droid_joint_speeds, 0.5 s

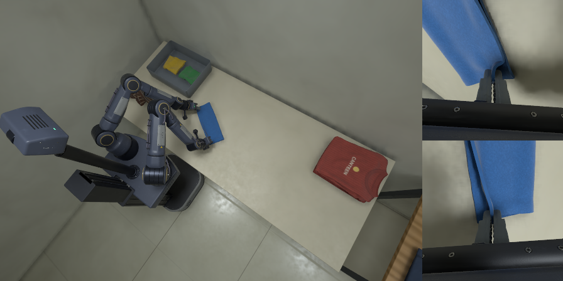R joints -32 78 -52 128 -25 -43 -13, 422 -249 30, 48 -9 -87, 72 -53 45, 3. L joints -8 73 7 86 62 -14 143, 591 -20 29, 47 -27 -84, -29 85 -44, 3. Torso joints 590. Base. Camera 180 -630 1341, 18 28 -94, 56 -82 -13

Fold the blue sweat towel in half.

[-0.01, -0.04, 0.00, 0.01, -0.03, 0.03, 0.01, 0.61, -0.01, -0.03, 0.00, 0.03, 0.01, 0.00, 0.00, 0.64, 0.000, 0.000, 0.000, 0.000]
